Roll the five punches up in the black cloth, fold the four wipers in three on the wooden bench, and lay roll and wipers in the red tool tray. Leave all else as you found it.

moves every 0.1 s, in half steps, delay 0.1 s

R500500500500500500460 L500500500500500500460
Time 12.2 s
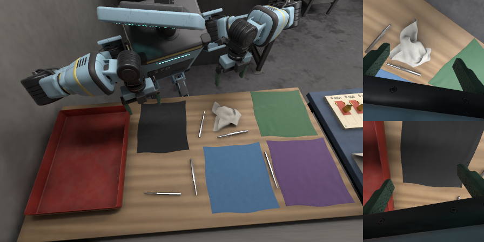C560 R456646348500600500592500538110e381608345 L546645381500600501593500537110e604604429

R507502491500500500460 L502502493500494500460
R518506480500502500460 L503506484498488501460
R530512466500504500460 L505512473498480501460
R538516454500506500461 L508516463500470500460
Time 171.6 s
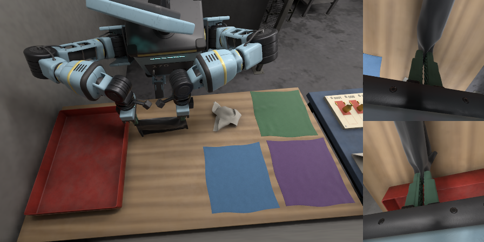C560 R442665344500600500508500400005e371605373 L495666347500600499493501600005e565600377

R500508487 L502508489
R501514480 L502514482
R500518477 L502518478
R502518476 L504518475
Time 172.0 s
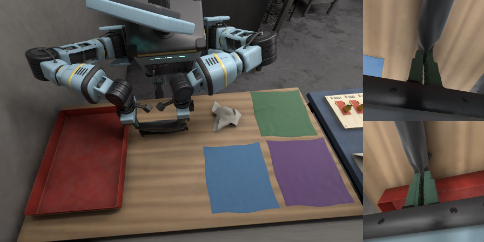C560 R442668340500600500508500400005e372606372 L495669344500600499492501600005e564601376

R502516476 L503516473e492506495
R501518474 L503516473500500500500
R499518475 L502516476
R501516474 L504518475
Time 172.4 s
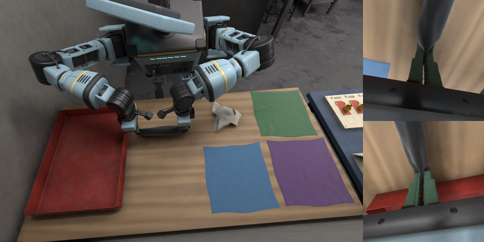C560 R442672335500600500508500400005e374609369 L495673338500600499492501600005e563604374

R501516474 L503518473
R502516476 L503516473
R502518476 L502516476
R501516474 L502514476
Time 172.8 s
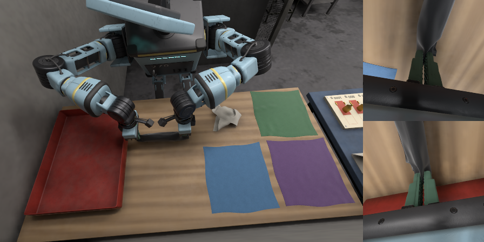C560 R443676329500600500508500400005e376611367 L496677333500600500492501600005e561608372

R501516474 L503516473
R501516474 L503516473
R501516474 L503516473
R502516476e512504493 L504518475
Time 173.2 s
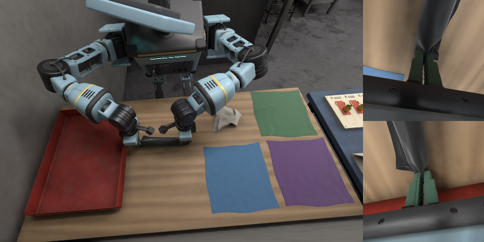C560 R443680323500600500508500400005e379614365 L496681327500600499492501600005e559611370

R502518476 L502518476
R502518478 L502516478
R502516482 L502516482
R500512487 L501514487
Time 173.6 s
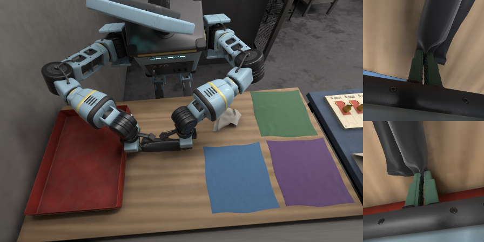C560 R444684318500600500508500400005e382616363 L497685322500600500492500600005e557615369

R499512492 L501512491
R500508496
hold
hold
